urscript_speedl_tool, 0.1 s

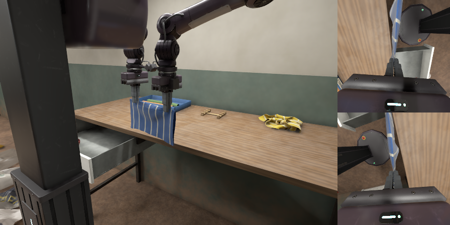R -5 194 711, 0 100 0, 71 0 71, 2. L -144 193 848, -1 100 0, -70 -1 -71, 2. Base. Camera 1202, 0 28 96, 100 0 0

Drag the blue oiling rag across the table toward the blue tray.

speedl(in_tool([0.016, -0.006, -0.002, 0.00, 0.00, 0.00]), a=5) # right
rq_move(255) # right
speedl(in_tool([-0.016, 0.006, 0.001, 0.00, 0.00, 0.00]), a=5) # left
rq_move(255) # left
set_base([0.018, 0.159, 0.19])
